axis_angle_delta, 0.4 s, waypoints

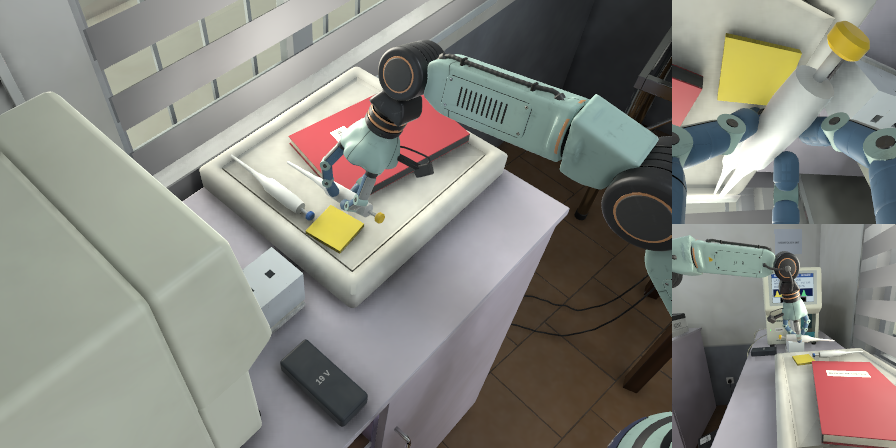R 642 118 162, 20 32 -93, 5 94 33, 26, tips 0 -27 147, 15 10 144, -14 10 144. Camera 195 601 911, 43 -45 -78, -72 -69 0

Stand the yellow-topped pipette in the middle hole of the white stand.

position: -0.4 3.5 2.5; rotation: 0.61 0.39 -0.69 25.9; gripper: 1.0; thumb: 0.0 1.6 -0.7; index: 0.0 -1.1 -0.3; middle: -0.2 -1.0 -0.2
